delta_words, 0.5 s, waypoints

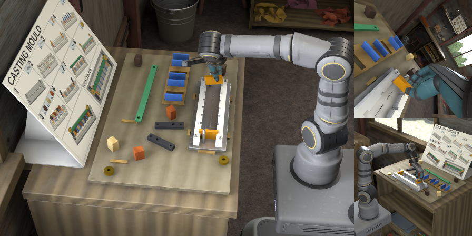R 110 1028 1265, 14 99 -1, 14 -1 99, 4, tips 13 32 104, 20 48 105, 5 49 104. Base. Camera 1112, -1 69 73, 100 1 0

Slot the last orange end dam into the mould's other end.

R left 2 down 7 tipleft 1 close 4t501514495i499493497m500493497 B500500500
